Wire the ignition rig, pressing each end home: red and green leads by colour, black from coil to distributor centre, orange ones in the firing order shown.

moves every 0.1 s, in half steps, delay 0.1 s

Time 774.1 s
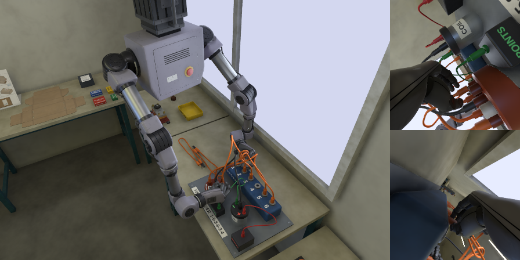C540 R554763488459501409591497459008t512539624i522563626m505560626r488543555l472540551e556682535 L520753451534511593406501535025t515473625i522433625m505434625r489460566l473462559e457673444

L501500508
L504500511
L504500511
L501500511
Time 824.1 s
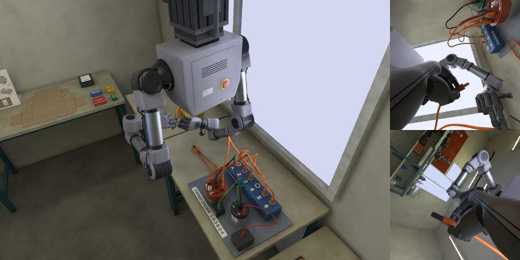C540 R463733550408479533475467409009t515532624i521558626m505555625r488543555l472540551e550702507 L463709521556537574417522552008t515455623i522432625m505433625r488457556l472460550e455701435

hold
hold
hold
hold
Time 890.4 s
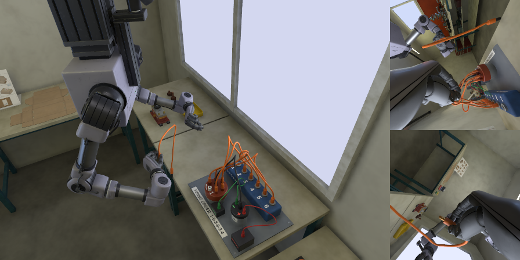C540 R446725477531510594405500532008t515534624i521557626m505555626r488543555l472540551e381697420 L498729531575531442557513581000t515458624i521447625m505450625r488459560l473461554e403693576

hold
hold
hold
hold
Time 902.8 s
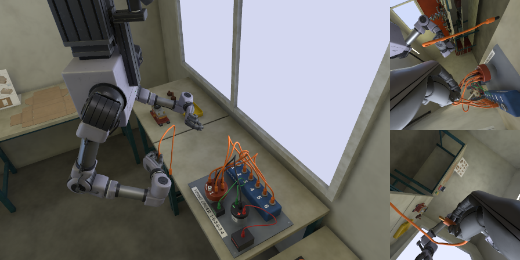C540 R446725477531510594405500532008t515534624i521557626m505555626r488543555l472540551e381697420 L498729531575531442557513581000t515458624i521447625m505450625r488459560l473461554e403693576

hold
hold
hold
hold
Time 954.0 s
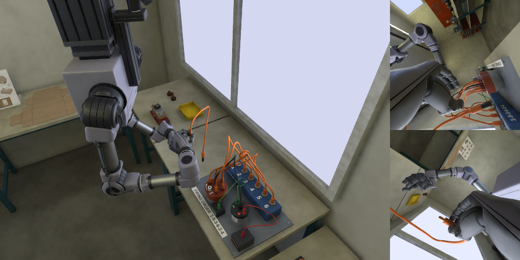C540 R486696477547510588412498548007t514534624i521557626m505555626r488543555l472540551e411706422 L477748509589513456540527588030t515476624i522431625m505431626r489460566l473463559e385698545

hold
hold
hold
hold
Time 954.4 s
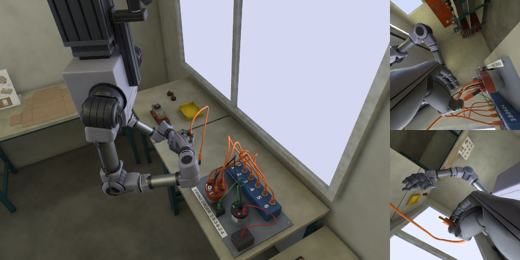C540 R486696477547510588412499548007t514534624i521557626m505555626r488543555l472540551e411706422 L477748509589513456540527588030t515476624i522431625m505431626r489460566l473463559e385698545

hold
hold
hold
hold
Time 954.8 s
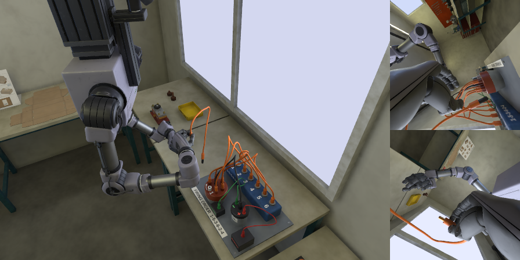C540 R486696477547510588412499548007t514534624i521557626m505555626r488543555l472540551e411706422 L477748509589513456540527588030t515476624i522431625m505431626r489460566l473463559e385698545

hold
hold
hold
hold
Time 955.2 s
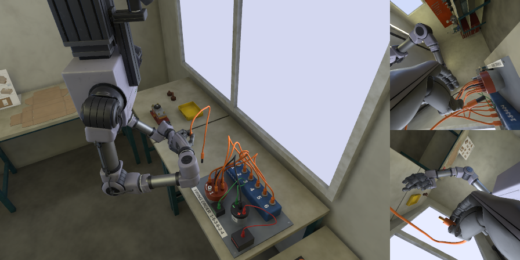C540 R486696477547510588412499548007t514534624i521557626m505555626r488543555l472540551e411706422 L477748509589513456540527588030t515476624i522431625m505431626r489460566l473463559e385698545

hold
hold
hold
hold
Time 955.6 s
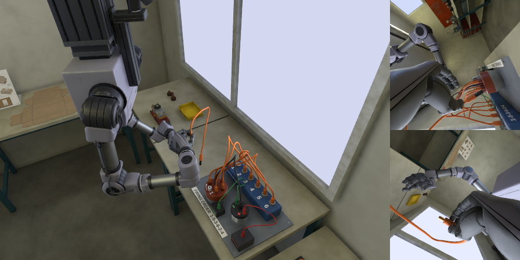C540 R486696477547510588412499548007t514534624i521557626m505555626r488543555l472540551e411706422 L477748509589513456540527588030t515476624i522431625m505431626r489460566l473463559e385698545

hold
hold
hold
hold
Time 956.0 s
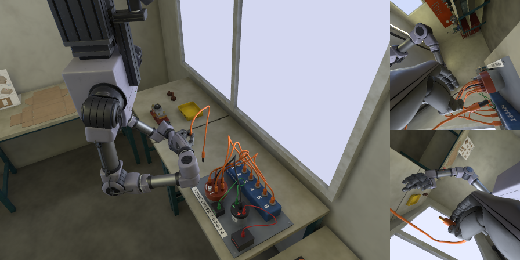C540 R486696477547510588412499548007t514534624i521557626m505555626r488543555l472540551e411706422 L477748509589513456540527588030t515476624i522431625m505431626r489460566l473463559e385698545

hold
hold
hold
hold
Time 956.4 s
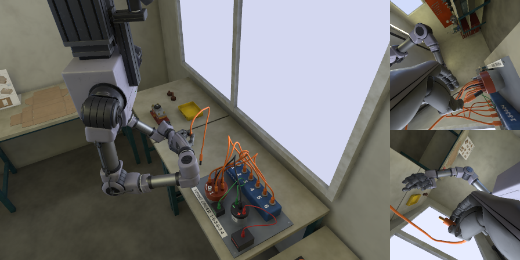C540 R486696477547510588412499548007t514534624i521557626m505555626r488543555l472540551e411706422 L477748509589513456540527588030t515476624i522431625m505431626r489460566l473463559e385698545

hold
hold
hold
hold
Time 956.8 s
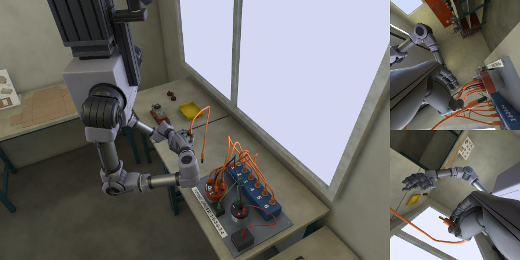C540 R486696477547510588412499548007t514534624i521557626m505555626r488543555l472540551e411706422 L477748509589513456540527588030t515476624i522431625m505431626r489460566l473463559e385698545

hold
hold
hold
hold
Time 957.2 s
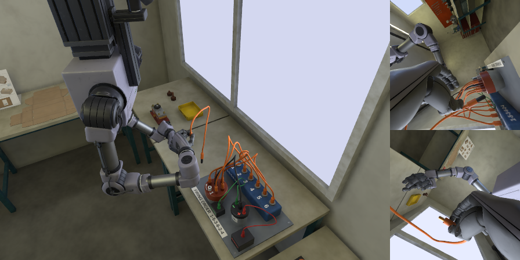C540 R486696477547510588412499548007t514534624i521557626m505555626r488543555l472540551e411706422 L477748509589513456540527588030t515476624i522431625m505431626r489460566l473463559e385698545

hold
hold
hold
hold
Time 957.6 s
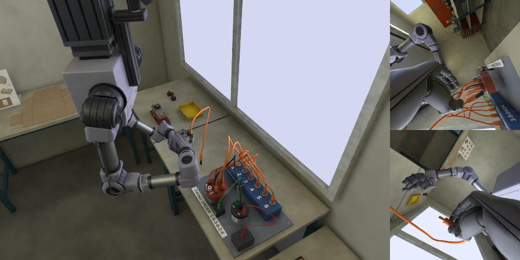C540 R486696477547510588412499548007t514534624i521557626m505555626r488543555l472540551e411706422 L477748509589513456540527588030t515476624i522431625m505431626r489460566l473463559e385698545

hold
hold
hold
hold
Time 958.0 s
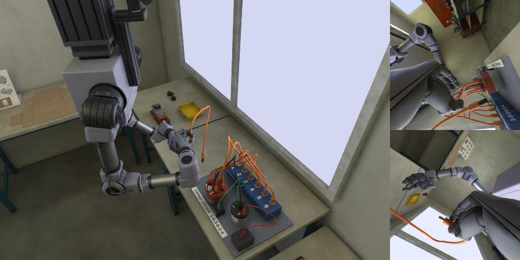C540 R486696477547510588412499548007t514534624i521557626m505555626r488543555l472540551e411706422 L477748509589513456540527588030t515476624i522431625m505431626r489460566l473463559e385698545

hold
hold
hold
hold
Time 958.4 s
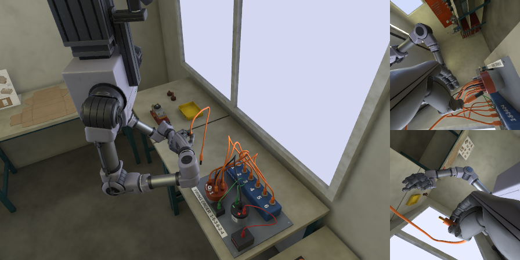C540 R486696477547510588412499548007t514534624i521557626m505555626r488543555l472540551e411706422 L477748509589513456540527588030t515476624i522431625m505431626r489460566l473463559e385698545

hold
hold
hold
hold
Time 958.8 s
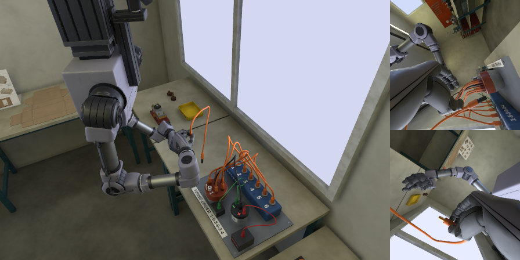C540 R486696477547510588412499548007t514534624i521557626m505555626r488543555l472540551e411706422 L477748509589513456540527588030t515476624i522431625m505431626r489460566l473463559e385698545

hold
hold
hold
hold
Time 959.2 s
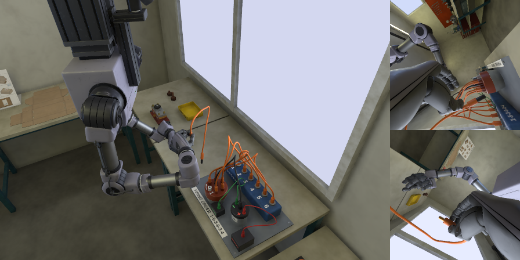C540 R486696477547510588412499548007t514534624i521557626m505555626r488543555l472540551e411706422 L477748509589513456540527588030t515476624i522431625m505431626r489460566l473463559e385698545

hold
hold
hold
hold
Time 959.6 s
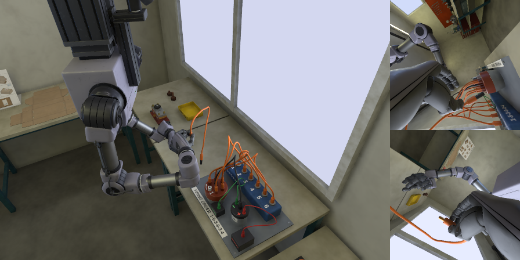C540 R486696477547510588412499548007t514534624i521557626m505555626r488543555l472540551e411706422 L477748509589513456540527588030t515476624i522431625m505431626r489460566l473463559e385698545

hold
hold
hold
hold
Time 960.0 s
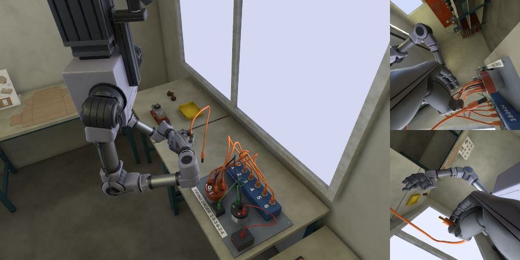C540 R486696477547510588412499548007t514534624i521557626m505555626r488543555l472540551e411706422 L477748509589513456540527588030t515476624i522431625m505431626r489460566l473463559e385698545

hold
hold
hold
hold
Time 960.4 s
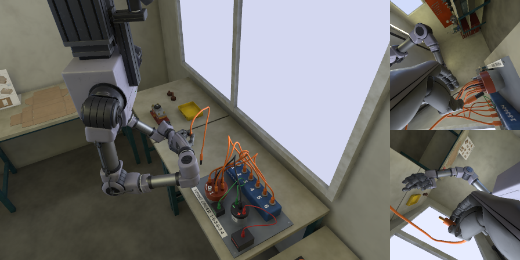C540 R486696477547510588412499548007t514534624i521557626m505555626r488543555l472540551e411706422 L477748509589513456540527588030t515476624i522431625m505431626r489460566l473463559e385698545

hold
hold
hold
hold
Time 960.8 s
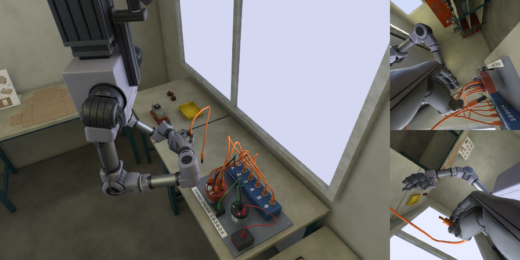C540 R486696477547510588412499548007t514534624i521557626m505555626r488543555l472540551e411706422 L477748509589513456540527588030t515476624i522431625m505431626r489460566l473463559e385698545

hold
hold
hold
hold
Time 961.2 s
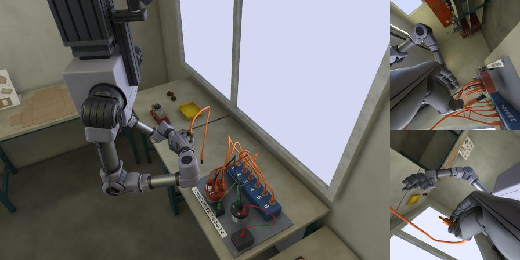C540 R486696477547510588412499548007t514534624i521557626m505555626r488543555l472540551e411706422 L477748509589513456540527588030t515476624i522431625m505431626r489460566l473463559e385698545

hold
hold
hold
hold
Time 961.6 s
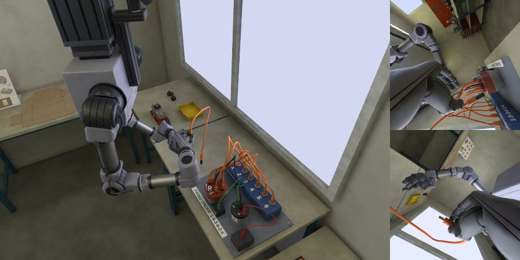C540 R486696477547510588412499548007t514534624i521557626m505555626r488543555l472540551e411706422 L477748509589513456540527588030t515476624i522431625m505431626r489460566l473463559e385698545

hold
hold
hold
hold
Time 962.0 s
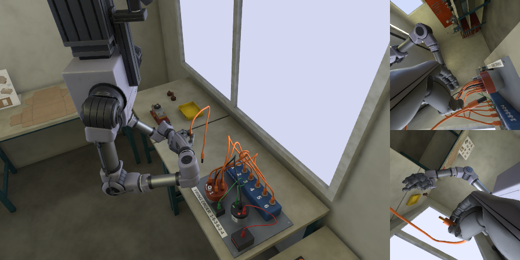C540 R486696477547510588412499548007t514534624i521557626m505555626r488543555l472540551e411706422 L477748509589513456540527588030t515476624i522431625m505431626r489460566l473463559e385698545

hold
hold
hold
hold
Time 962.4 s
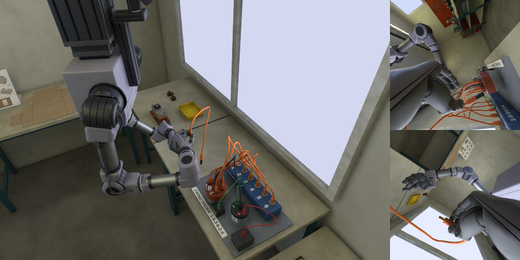C540 R486696477547510588412499548007t514534624i521557626m505555626r488543555l472540551e411706422 L477748509589513456540527588030t515476624i522431625m505431626r489460566l473463559e385698545

hold
hold
hold
hold
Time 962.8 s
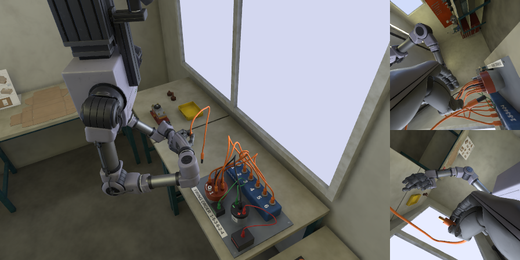C540 R486696477547510588412499548007t514534624i521557626m505555626r488543555l472540551e411706422 L477748509589513456540527588030t515476624i522431625m505431626r489460566l473463559e385698545

hold
hold
hold
hold
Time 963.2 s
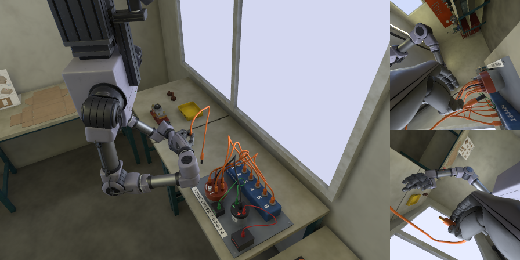C540 R486696477547510588412499548007t514534624i521557626m505555626r488543555l472540551e411706422 L477748509589513456540527588030t515476624i522431625m505431626r489460566l473463559e385698545

hold
hold
hold
hold
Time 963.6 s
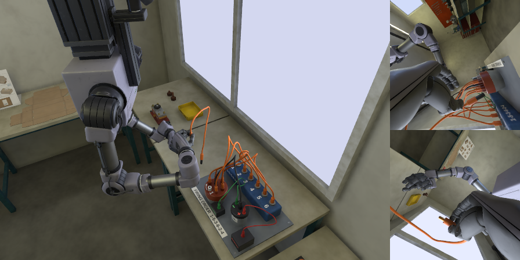C540 R486696477547510588412499548007t514534624i521557626m505555626r488543555l472540551e411706422 L477748509589513456540527588030t515476624i522431625m505431626r489460566l473463559e385698545

hold
hold
hold
hold
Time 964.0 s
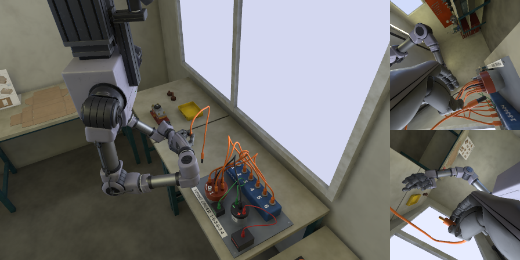C540 R486696477547510588412499548007t514534624i521557626m505555626r488543555l472540551e411706422 L477748509589513456540527588030t515476624i522431625m505431626r489460566l473463559e385698545

hold
hold
hold
hold
